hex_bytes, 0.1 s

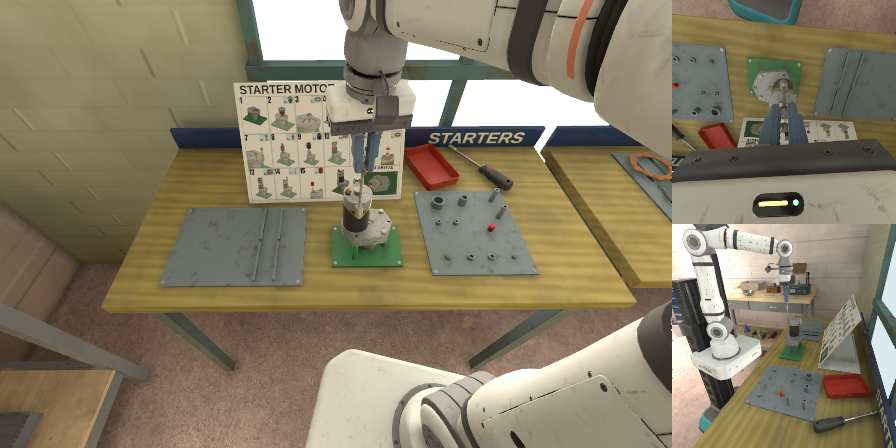R 44 315 369, 0 100 0, -98 0 -17, 9. Camera 605, 0 79 62, 100 0 0

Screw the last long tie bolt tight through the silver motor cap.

800802893800800800FED
